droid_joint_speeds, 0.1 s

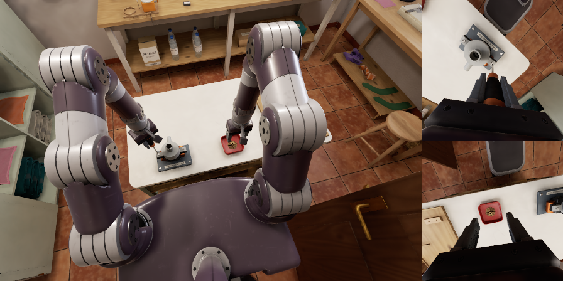R joints 5 32 31 112 1 6 -6, 364 -215 226, 0 0 -100, 0 100 0, 60. L joints -6 48 6 113 0 12 35, 423 153 229, 1 0 -100, -50 87 0, 30. Torso joints 934. Base. Head -13 63. Camera 5 -15 970, 44 -11 -89, -23 -97 0

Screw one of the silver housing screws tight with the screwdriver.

[0.00, 0.00, 0.00, 0.00, 0.00, 0.00, 0.01, 0.36, 0.02, -0.02, 0.05, -0.05, 0.28, 0.04, 1.96, 1.00, 0.000, 0.000, 0.000, 0.00, 0.00, 0.00]
